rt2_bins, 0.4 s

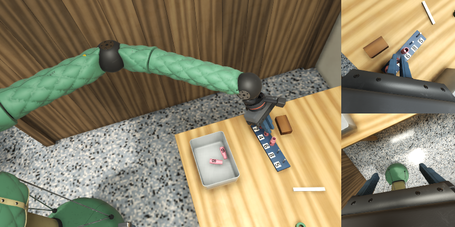R 619 -169 294, 0 0 -100, 0 -100 0, 110. L 1071 197 72, 34 -37 -86, -73 -68 0, 9. Camera 817 -199 956, -9 52 -85, 98 -11 -17

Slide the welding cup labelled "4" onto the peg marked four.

0 128 128 128 128 128 128 0 128 128 122 128 128 128 255
